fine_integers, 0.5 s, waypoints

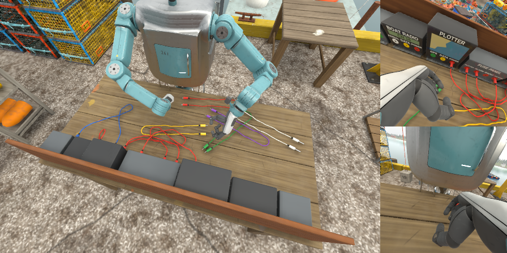R 309 -20 884, -16 -43 -89, -94 34 1, 15, tips 17 26 107, 17 68 108, 6 43 75. L 454 280 982, -1 -82 -57, -74 -38 56, 14, tips 17 -26 107, 17 -67 108, 7 -43 74. Base. Camera 864 316 1672, -49 -16 -86, -27 96 -3
30875,-2007,88356,15747,-22284,3695,1450,1724,2605,10657,1738,6780,10765,625,4330,7459,45449,28000,98204,20220,-8948,4627,1427,1700,-2604,10675,1742,-6743,10777,651,-4320,7411,0,0,0

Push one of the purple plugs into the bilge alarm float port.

30899,-1962,88348,15744,-22278,3701,1433,1720,2620,10649,1741,6762,10757,625,4334,7473,45467,28048,98163,20210,-8943,4626,1446,1712,-2603,10676,1745,-6736,10778,651,-4321,7422,-92,15350,-18
